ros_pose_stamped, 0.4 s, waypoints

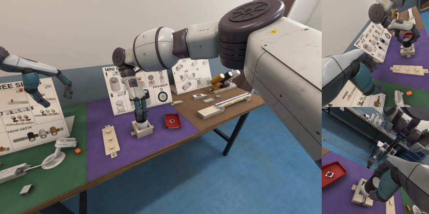R 728 0 925, -1 -1 -100, -99 -17 1, 49, tips 21 23 153, 34 93 154, 9 93 154. L 729 314 1035, -1 0 -100, -81 58 0, 55, tips 22 -20 153, 33 -95 155, 9 -95 155. Base. Camera 262 -16 1260, 82 -15 -56, -18 -98 0
right_pose: {position: {x: 0.7283, y: 0.0005, z: 0.9254}, orientation: {x: 0.765, y: -0.644, z: 0.001, w: 0.006}}
right_gripper: {position: 0.0490}
right_thumb: {thumb_x: 0.0208, thumb_y: 0.0235, thumb_z: 0.1530}
right_index: {index_x: 0.0338, index_y: 0.0929, index_z: 0.1542}
right_middle: {middle_x: 0.0089, middle_y: 0.0928, middle_z: 0.1544}
left_pose: {position: {x: 0.7287, y: 0.3142, z: 1.0345}, orientation: {x: 0.457, y: -0.890, z: 0.000, w: 0.004}}
left_gripper: {position: 0.0546}
left_thumb: {thumb_x: 0.0218, thumb_y: -0.0203, thumb_z: 0.1532}
left_index: {index_x: 0.0335, index_y: -0.0953, index_z: 0.1549}
left_middle: {middle_x: 0.0089, middle_y: -0.0954, middle_z: 0.1548}
base: {forward: 0.0000, left: 0.0000, turn_left: 0.000}

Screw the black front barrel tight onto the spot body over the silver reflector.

right_pose: {position: {x: 0.7283, y: -0.0006, z: 0.9244}, orientation: {x: 0.421, y: -0.907, z: -0.002, w: 0.004}}
right_gripper: {position: 0.0341}
right_thumb: {thumb_x: 0.0218, thumb_y: 0.0426, thumb_z: 0.1492}
right_index: {index_x: 0.0326, index_y: 0.0826, index_z: 0.1526}
right_middle: {middle_x: 0.0082, middle_y: 0.0832, middle_z: 0.1516}
left_pose: {position: {x: 0.7287, y: 0.3140, z: 1.0346}, orientation: {x: 0.457, y: -0.890, z: 0.000, w: 0.004}}
left_thumb: {thumb_x: 0.0217, thumb_y: -0.0205, thumb_z: 0.1532}
left_index: {index_x: 0.0335, index_y: -0.0957, index_z: 0.1545}
left_middle: {middle_x: 0.0089, middle_y: -0.0961, middle_z: 0.1543}
base: {forward: 0.0001, left: -0.0001, turn_left: 0.000}
